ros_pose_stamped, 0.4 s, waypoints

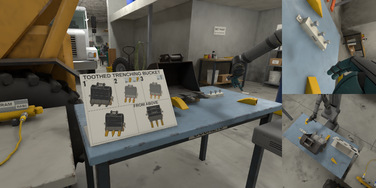R 466 -120 124, -24 -41 -88, 86 -50 0, 70, tips 13 -2 105, 17 80 106, 3 81 106. Base. Camera -190 918 378, 86 -43 -27, -44 -90 0
pose: {position: {x: 0.4659, y: -0.1200, z: 0.1242}, orientation: {x: 0.841, y: 0.483, z: -0.212, w: 0.122}}
gripper: {position: 0.0698}
thumb: {thumb_x: 0.0128, thumb_y: -0.0017, thumb_z: 0.1048}
index: {index_x: 0.0173, index_y: 0.0805, index_z: 0.1058}
middle: {middle_x: 0.0032, middle_y: 0.0809, middle_z: 0.1055}
base: {forward: 0.0000, left: 0.0000, turn_left: 0.000}

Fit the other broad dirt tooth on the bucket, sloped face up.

pose: {position: {x: 0.4601, y: -0.1942, z: 0.1127}, orientation: {x: 0.941, y: 0.266, z: -0.203, w: 0.058}}
gripper: {position: 0.0696}
index: {index_x: 0.0173, index_y: 0.0803, index_z: 0.1059}
middle: {middle_x: 0.0031, middle_y: 0.0807, middle_z: 0.1055}
base: {forward: 0.0001, left: -0.0001, turn_left: 0.000}
